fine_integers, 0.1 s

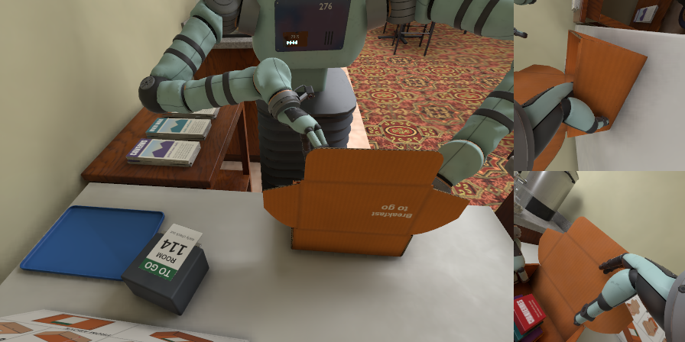R 479 -5 988, 40 31 -86, 83 29 48, 81, tips 12 -10 103, 18 88 105, 4 89 105. L 514 184 807, 50 -2 -86, 2 100 -2, 3, tips 10 -31 103, 19 -46 104, 3 -48 104. Base. Camera 894 -72 1324, -75 -9 -66, -7 100 -6
47891,-507,98827,16260,23895,7423,8060,1236,-983,10343,1812,8807,10462,354,8940,10529,51380,18422,80712,147,26140,-292,321,962,-3134,10343,1892,-4650,10442,281,-4780,10423,0,0,0

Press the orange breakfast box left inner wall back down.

48603,-1967,101183,14714,24042,9003,8060,1236,-1012,10362,1811,8851,10465,387,8949,10521,51372,18490,79550,171,26185,-266,0,1686,-5915,8930,1673,-2920,9519,370,-3899,10026,2,0,0
